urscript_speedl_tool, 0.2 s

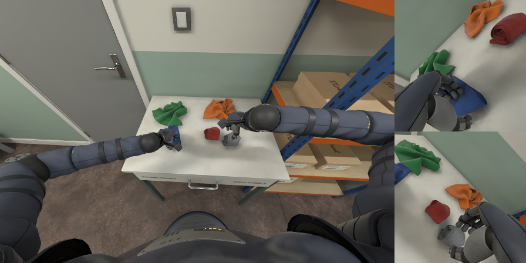R 145 445 342, 0 100 0, -14 0 99, 35, tips 15 22 124, 21 72 125, 4 71 125, -13 72 122, -27 74 109. L -128 583 379, 3 99 10, -24 11 -96, 42, tips 15 -18 124, 21 -75 125, 4 -76 125, -13 -76 122, -28 -78 109. Base. Head -5 52. Camera 1407, 0 79 62, 100 0 0

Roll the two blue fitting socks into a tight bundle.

speedl(in_tool([0.000, 0.000, 0.000, 0.00, 0.00, 0.00]), a=5) # right
rq_move(162) # right
set_thumb([0.000, 0.000, 0.000]) # right
set_index([0.000, 0.000, 0.000]) # right
set_middle([0.000, 0.000, 0.000]) # right
set_ring([0.000, 0.000, 0.000]) # right
set_little([0.000, 0.000, 0.000]) # right
speedl(in_tool([0.000, -0.001, 0.008, 0.00, 0.00, 0.00]), a=5) # left
rq_move(144) # left
set_thumb([0.000, 0.000, 0.000]) # left
set_index([0.000, 0.000, 0.000]) # left
set_middle([0.000, 0.000, 0.000]) # left
set_ring([0.000, 0.000, 0.000]) # left
set_little([0.000, 0.000, 0.000]) # left
set_base([0.000, 0.000, 0.00])
set_head([0.00, 0.00])
